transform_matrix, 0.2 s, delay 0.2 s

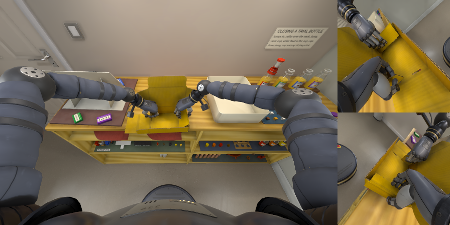R 545 -92 894, 2 -12 -99, -4 99 -12, 35, tips 15 21 124, 21 70 125, 4 72 125, -13 69 122, -28 71 109. L 555 103 871, 9 3 -100, -7 100 2, 0, tips 19 -33 108, 20 -47 106, 7 -46 61, -10 -43 56, -22 -41 50. Base. Head 0 52. Camera 120 0 1461, 62 0 -78, 0 -100 0
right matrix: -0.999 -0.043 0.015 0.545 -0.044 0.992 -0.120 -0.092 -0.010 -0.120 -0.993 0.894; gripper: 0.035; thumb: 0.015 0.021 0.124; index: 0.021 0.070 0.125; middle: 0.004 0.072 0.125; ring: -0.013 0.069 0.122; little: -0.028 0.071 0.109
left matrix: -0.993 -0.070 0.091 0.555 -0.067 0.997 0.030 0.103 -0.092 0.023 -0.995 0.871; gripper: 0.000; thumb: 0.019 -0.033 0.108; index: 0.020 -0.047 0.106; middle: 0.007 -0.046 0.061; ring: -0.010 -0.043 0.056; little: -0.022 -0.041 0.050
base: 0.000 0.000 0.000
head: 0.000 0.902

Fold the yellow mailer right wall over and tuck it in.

right matrix: -0.999 -0.043 0.009 0.546 -0.044 0.990 -0.132 -0.095 -0.003 -0.132 -0.991 0.880; gripper: 0.014; thumb: 0.016 0.036 0.121; index: 0.021 0.066 0.124; middle: 0.004 0.068 0.124; ring: -0.013 0.067 0.122; little: -0.028 0.069 0.109
left matrix: -0.995 -0.068 0.068 0.553 -0.066 0.998 0.024 0.105 -0.070 0.020 -0.997 0.855; thumb: 0.020 -0.050 0.095; index: 0.024 -0.030 0.092; middle: 0.007 -0.045 0.063; ring: -0.011 -0.042 0.056; little: -0.021 -0.041 0.051
head: 0.002 0.901
